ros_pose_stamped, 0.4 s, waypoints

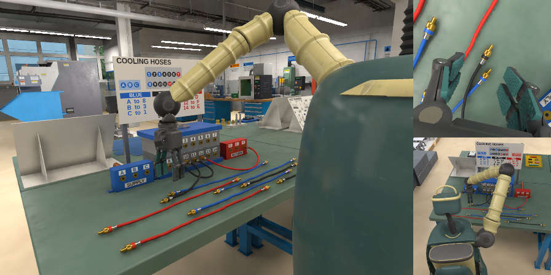R 658 -108 101, 0 4 -100, 100 7 0, 64. Base. Camera 73 458 391, 59 -78 -21, -80 -59 -3
pose: {position: {x: 0.6582, y: -0.1082, z: 0.1011}, orientation: {x: -0.682, y: -0.731, z: -0.014, w: 0.014}}
gripper: {position: 0.0635}
base: {forward: 0.0000, left: 0.0000, turn_left: 0.000}

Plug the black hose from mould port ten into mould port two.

pose: {position: {x: 0.6608, y: -0.0976, z: 0.0688}, orientation: {x: -0.726, y: -0.687, z: -0.014, w: 0.013}}
gripper: {position: 0.0235}
